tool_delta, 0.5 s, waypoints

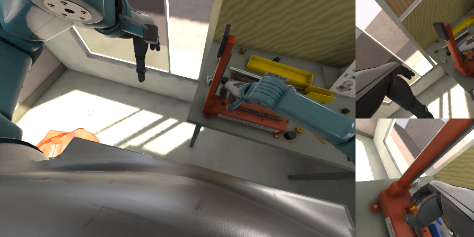R 207 490 317, 0 100 0, -17 0 98, 35, tips 15 22 124, 24 72 125, 6 72 125. L -77 254 293, 0 100 0, -24 0 -97, 96, tips 15 12 123, 21 -106 124, 4 -106 125. Base. Camera 1361, 0 90 43, 100 0 0

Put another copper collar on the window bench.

R500500500500500500482t500508500i500490500m500490500
